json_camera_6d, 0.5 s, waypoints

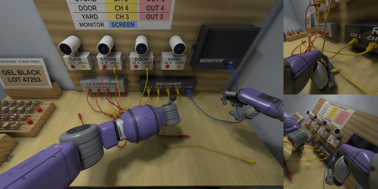R 308 52 434, -21 40 89, -43 -86 29, 12, tips 17 28 107, 17 67 108, 6 43 74, -10 40 66. L 38 112 645, 15 40 90, 93 25 -27, 0, tips 18 -34 106, 22 -55 108, 7 -43 66, -10 -41 58. Base. Head 0 43. Camera 515, 0 -74 -68
{"right": {"position": [0.308, 0.052, 0.434], "rotation": [-0.881, 0.320, -0.349, -0.427, -0.857, 0.290], "gripper": 0.012, "thumb": [0.017, 0.028, 0.107], "index": [0.017, 0.067, 0.108], "middle": [0.006, 0.043, 0.074], "ring": [-0.010, 0.040, 0.066]}, "left": {"position": [0.038, 0.112, 0.645], "rotation": [0.330, -0.882, 0.337, 0.931, 0.245, -0.269], "gripper": 0.000, "thumb": [0.018, -0.034, 0.106], "index": [0.022, -0.055, 0.108], "middle": [0.007, -0.043, 0.066], "ring": [-0.010, -0.041, 0.058]}, "base": [0.000, 0.000, 0.000], "head": [-0.001, 0.742]}

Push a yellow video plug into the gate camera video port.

{"right": {"position": [0.308, 0.052, 0.434], "rotation": [-0.881, 0.320, -0.349, -0.427, -0.856, 0.290], "gripper": 0.012, "thumb": [0.017, 0.027, 0.107], "index": [0.017, 0.067, 0.108], "middle": [0.006, 0.043, 0.074], "ring": [-0.010, 0.040, 0.066]}, "left": {"position": [0.069, 0.106, 0.623], "rotation": [0.330, -0.882, 0.336, 0.931, 0.245, -0.269], "gripper": 0.000, "thumb": [0.018, -0.039, 0.104], "index": [0.019, -0.050, 0.106], "middle": [0.007, -0.044, 0.063], "ring": [-0.010, -0.042, 0.055]}, "base": [0.000, 0.000, 0.000], "head": [-0.001, 0.742]}
